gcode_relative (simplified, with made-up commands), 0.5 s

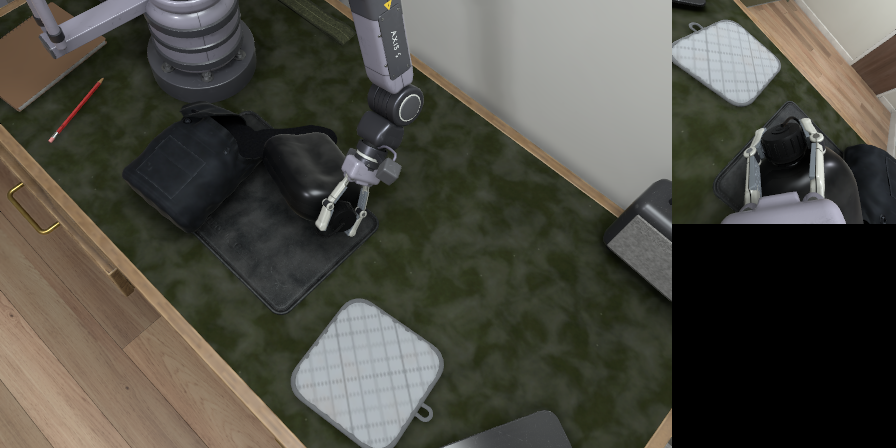R 485 -69 128, 24 -70 -67, -43 -70 57, 42. Camera 785 -358 945, -33 31 -89, 64 77 3

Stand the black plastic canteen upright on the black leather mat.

G91 G1 X-10.8 Y-18.4 Z50.1 A-8.8 B-18.2 C-10.2 S31.9
